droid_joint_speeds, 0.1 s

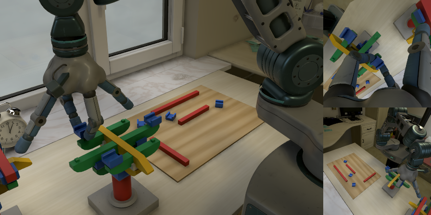R joints 16 -75 29 80 -2 71 60, 446 334 222, -1 0 -100, 100 0 -1, 25, tips 0 -22 157, 120 0 142, 0 21 158, -116 0 145. Torso joints 591. Base. Camera -33 565 568, 63 -59 -51, -68 -73 1

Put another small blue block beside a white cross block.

[0.02, -0.01, 0.05, 0.05, 0.00, -0.10, 0.00, 0.94, 0.000, 0.000, 0.000, 0.000, 0.000, 0.000, 0.000, 0.000, 0.000, 0.000, 0.000, 0.000, 0.000, 0.000, 0.000, 0.00]
